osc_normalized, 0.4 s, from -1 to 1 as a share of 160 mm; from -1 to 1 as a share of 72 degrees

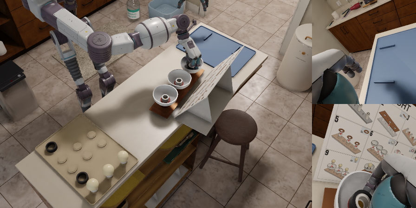R 689 352 92, -2 2 -100, 99 -12 -2, 28, tips 20 24 153, 22 90 155, 9 55 79. L 382 612 195, 0 0 -100, -70 -71 0, 119, tips 22 22 148, 30 -138 149, 6 -138 150. Camera 1558 -551 1267, -50 38 -78, 60 80 0

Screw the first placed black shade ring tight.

[0.002, 0.001, 0.003, 0.000, -0.003, -0.407, 0.51, -0.015, -0.059, 0.007, -0.006, 0.060, 0.008, 0.000, -0.003, 0.000, 0.001, 0.000, 0.000, 0.000, 0.000, 0.000, -1.00, 0.000, 0.000, 0.000, 0.000, 0.000, 0.000, 0.000, 0.000, 0.000]
